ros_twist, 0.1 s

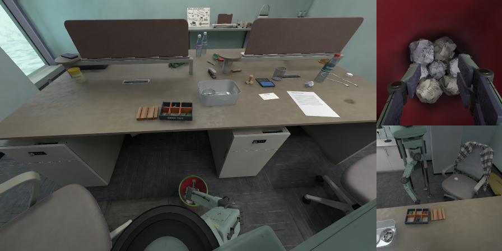R 561 -196 217, 33 -19 -93, -50 -86 0, 49. Base. Camera 231 -29 1335, 65 -25 -72, -36 -93 0

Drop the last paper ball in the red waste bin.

twist: {linear: {x: 0.006, y: 0.015, z: 0.190}, angular: {x: 0.00, y: 0.00, z: 0.00}}
gripper: {position: 0.049}
cmd_vel: {linear: {x: 0.000, y: 0.000}, angular: {z: 0.00}}
